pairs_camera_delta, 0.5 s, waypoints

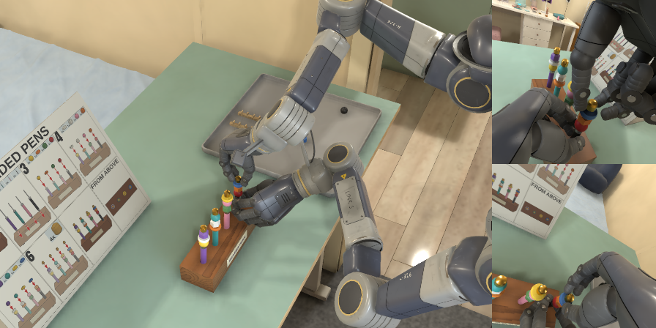R -15 26 1342, 1 71 70, -72 -48 50, 14, tips 15 32 125, 24 58 125, 6 64 126, -9 41 61, -21 40 55. L -16 76 1391, -69 11 72, 53 -59 60, 5, tips 15 -36 124, 21 -55 125, 4 -57 125, -12 -52 122, -27 -52 109. Base. Camera 1111, 0 -72 -70

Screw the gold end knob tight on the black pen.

R: position x=+1 y=+0 z=+1 rotation rx=-0.4 ry=-41.6 rz=-40.5 grip=+2 thumb thumb_x=+0 thumb_y=+0 thumb_z=+0 index index_x=+0 index_y=+4 index_z=+0 middle middle_x=+0 middle_y=-1 middle_z=+0 ring ring_x=+0 ring_y=+0 ring_z=+2 little little_x=+0 little_y=-1 little_z=+2 | L: position x=+0 y=-1 z=+1 rotation rx=+0.0 ry=+0.0 rz=+0.1 grip=-5 thumb thumb_x=+1 thumb_y=-17 thumb_z=-6 index index_x=-1 index_y=+9 index_z=-4 middle middle_x=+1 middle_y=+7 middle_z=-3 ring ring_x=+0 ring_y=+0 ring_z=+0 little little_x=+0 little_y=+0 little_z=+0 | base forward=+0 left=+0 turn_left=+0.0
